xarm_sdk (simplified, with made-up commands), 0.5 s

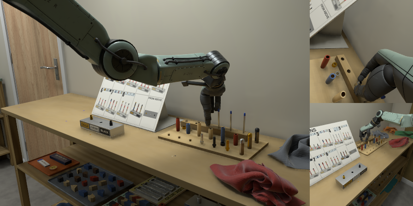R 763 180 59, 3 3 -100, 55 83 4, 4, tips 20 40 149, 21 72 150, 8 53 90, -14 48 80. Camera 134 -702 414, 41 88 -26, 90 -43 -4
arm.set_servo_cartesian([763.3, 179.9, 59.2, 177.5, 0.5, 146.4])
arm.set_gripper_position(27)
arm.move_thumb(19.7, 39.8, 148.8)
arm.move_index(21.5, 72.3, 150.3)
arm.move_middle(7.8, 52.9, 89.9)
arm.move_ring(-13.5, 48.5, 79.8)

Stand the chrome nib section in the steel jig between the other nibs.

arm.set_servo_cartesian([763.2, 180.0, 60.2, 177.5, 0.5, 146.4])
arm.set_gripper_position(0)
arm.move_thumb(20.7, 50.9, 146.0)
arm.move_index(23.4, 60.8, 147.5)
arm.move_middle(7.8, 52.4, 85.2)
arm.move_ring(-13.5, 48.5, 76.2)
